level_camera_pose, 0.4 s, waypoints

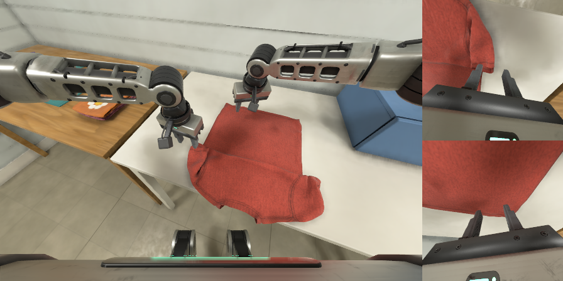R 133 352 444, 2 95 33, -99 6 -9, 47. L -75 359 280, 6 99 12, -91 0 41, 44. Base. Head 0 52. Camera 1215, 0 78 62, 100 0 0
R533588361502595533401506491047 L481590320506599512409500541044 B500500500 E500500

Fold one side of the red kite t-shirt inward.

R518594387515590542406500534044 L482591320505599513406500534044
